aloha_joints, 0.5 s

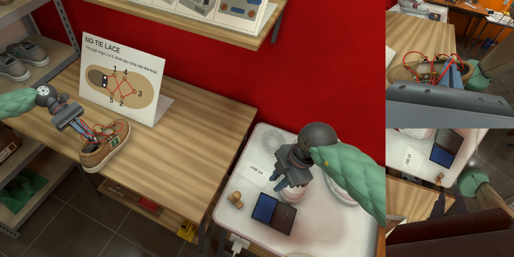R joints 106 81 -114 122 -77 78 102, 570 -431 195, -11 24 -96, -90 -44 0, 24. L joints 57 64 -73 106 135 -67 -87, 641 242 129, -30 -82 -49, -94 34 0, 5. Torso joints 664. Base. Camera 151 -287 928, 60 16 -79, 24 -97 -1
[0.996, 1.113, -1.269, 1.849, 2.352, -1.176, -1.525, 0.05, 1.854, 1.416, -1.990, 2.127, -1.349, 1.364, 1.772, 0.22, 0.664, 0.000, 0.000, 0.000]

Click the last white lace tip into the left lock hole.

[1.002, 1.116, -1.268, 1.858, 2.343, -1.176, -1.512, 0.00, 1.855, 1.419, -1.989, 2.130, -1.349, 1.365, 1.773, 0.22, 0.664, 0.000, 0.000, 0.000]
